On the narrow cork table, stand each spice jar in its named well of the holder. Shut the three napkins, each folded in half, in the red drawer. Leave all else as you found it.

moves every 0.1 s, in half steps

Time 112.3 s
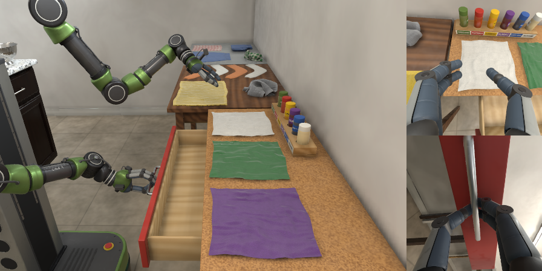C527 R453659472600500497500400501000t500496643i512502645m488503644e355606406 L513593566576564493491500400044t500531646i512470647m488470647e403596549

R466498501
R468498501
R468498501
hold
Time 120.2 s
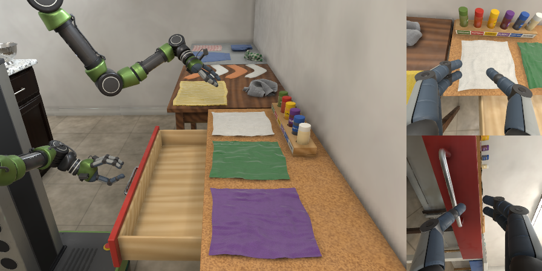C527 R423646472600500498500400501030t500476645i512523647m488523647e360593396 L512593566576564493491500400044t500531646i512470647m488470647e400586547

R498446500e500446500 Le487452493
R498444500e500444500 Le487450493
R498442498e500442500 Le489448493
R498438498e500442498 Le489448495
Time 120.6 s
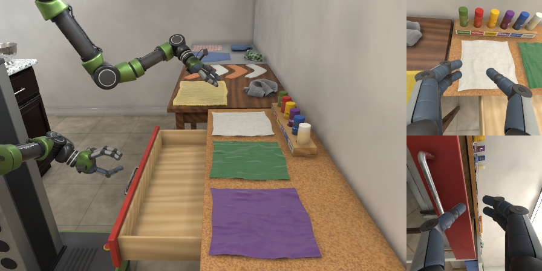C527 R423637473600500498500400501030t500476645i512523647m488523647e360584396 L512593566576564493491500400044t500531646i512470647m488470647e398578546

R498438498e500442498 Le491448495
R498436500e500442498 Le491448495
R498436500e500442498 Le494446497
R498436500e500442498 Le494446497
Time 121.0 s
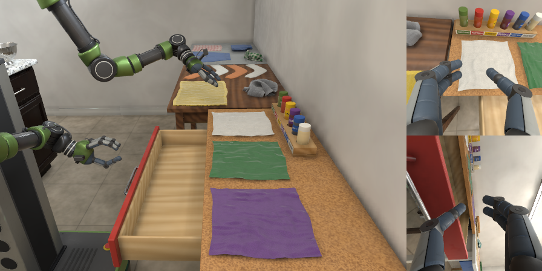C527 R423627473600500498500400501030t500476645i512523647m488523647e360575396 L512594566576564493491500400044t500531646i512470647m488470647e397570545

R500436498e500442496 Le496446498
R500440498e500444498 Le498446498
R500442498e500444498 Le498446498
R498446498e500444500 Le500444500
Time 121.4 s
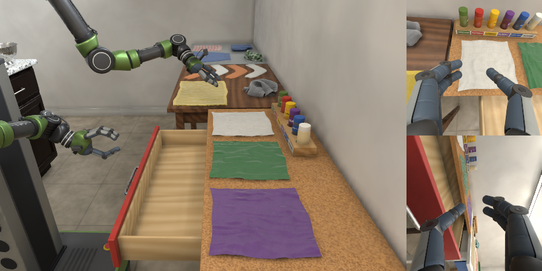C527 R423616472600500498500400501030t500476645i512523647m488523647e359564395 L512594566576564493491500400044t500531646i512470647m488470647e396559545

R498446498e500444500 Le500444500
R498446498e500444502 Le502442500
R498446500e500444502 Le504442502
R498450500e500444502 Le504440502
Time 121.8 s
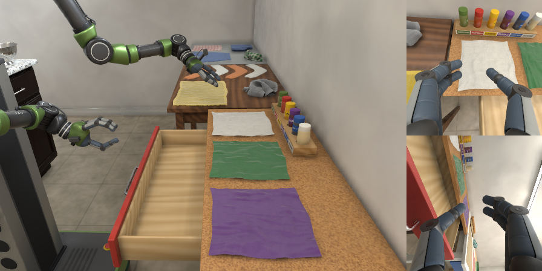C527 R423609472600500498500400501030t500476645i512523647m488523647e359557395 L512594566577564493491500400044t500531646i512470647m488470647e396553545

R498452500e500444504 Le506440503
R498456498e500450504 Le506446503
R498460498e500456502 L498496500e506452503
R498466498e500464500 Le506460503
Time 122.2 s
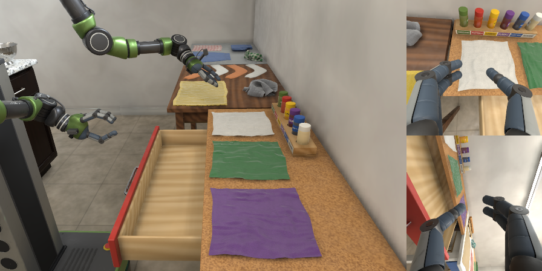C527 R423602473600500498500400501030t500476645i512523647m488523647e360548396 L512594566577564493491500400044t500531646i512470647m488470647e397542546

R498470498e500470500 Le506466503
R498474498e500474500 L498496498e506472503
R498478498e500480498 Le504478502
R498482498e500484498
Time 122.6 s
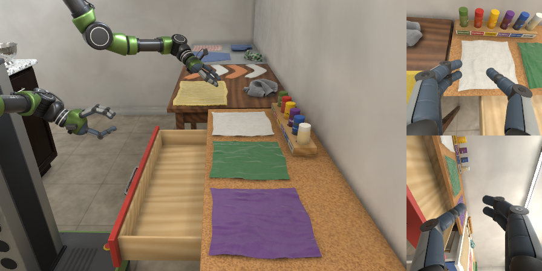C527 R423598473600500498500400501030t500476645i512523647m488523647e360545396 L512593566577564493491500400044t500531646i512470647m488470647e398539546

hold
hold
hold
hold
R504498498500500504500t500494500i500506500m500506500 L493498491504506500500t500501500i500499500m500499500
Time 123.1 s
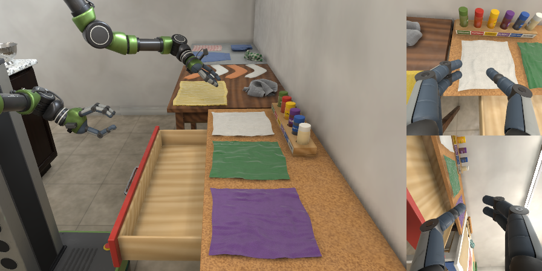C527 R423597472600500498500400501031t500476645i512523647m488523647e360544396 L512593566576564493491500400044t500531646i512470647m488470647e398538546

R508498497501502508500t500492500i500508500m500508500 L486500483508510501500
R516500494501502514500 L479502472514518503500
R519500492504502518500 L472504464518524504500
R523502490504502522500 L468506459522528504500
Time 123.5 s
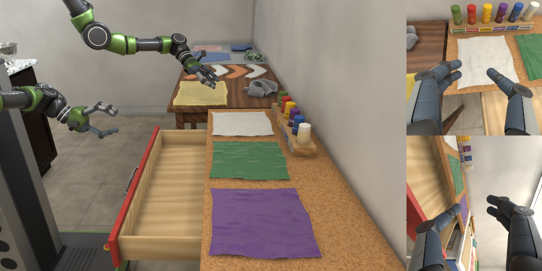C527 R426598472600507497507400500046t500468645i512531647m488531647e358543395 L509594562575566491482507402045t500532646i512469647m488469647e396539545

R527502489504504524500 L463506453524532504500
R531502489503504528500 L461508450526534503500
R533504489503504530500 L461508448527536505500
R535504489503504530500 L461508448527536505500
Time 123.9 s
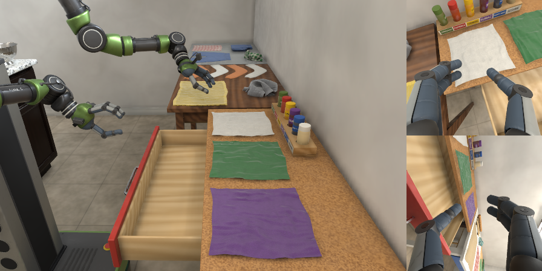C527 R431599470597522495522403498046t500468645i512531647m488531647e355543395 L503596554571569487464520409045t500532646i512469647m488469647e393540541

R537504486505504530500 L461510448527536505500
R537502486505504530500 L461508448529536505500
R537502486505504532500 L461508448529536505500
R537502488503504532500 L461508448529534505500
